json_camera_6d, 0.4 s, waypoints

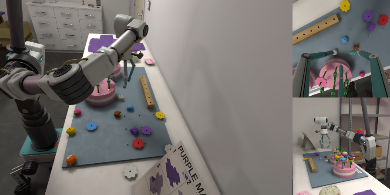R -123 -81 857, -11 77 62, -68 40 -61, 61, tips 0 -37 199, 32 19 200, -32 18 200. Base. Camera 652, 11 -78 -62
{"arm": {"position": [-0.123, -0.081, 0.857], "rotation": [0.721, 0.493, -0.486, -0.684, 0.396, -0.613], "gripper": 0.061, "thumb": [0.000, -0.037, 0.199], "index": [0.032, 0.019, 0.200], "middle": [-0.032, 0.018, 0.200]}, "base": [0.000, 0.000, 0.000]}

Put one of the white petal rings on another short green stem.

{"arm": {"position": [-0.028, 0.040, 0.805], "rotation": [0.702, 0.497, -0.509, -0.704, 0.380, -0.600], "gripper": 0.061, "thumb": [0.000, -0.037, 0.199], "index": [0.032, 0.018, 0.200], "middle": [-0.032, 0.018, 0.200]}, "base": [0.000, 0.000, 0.000]}
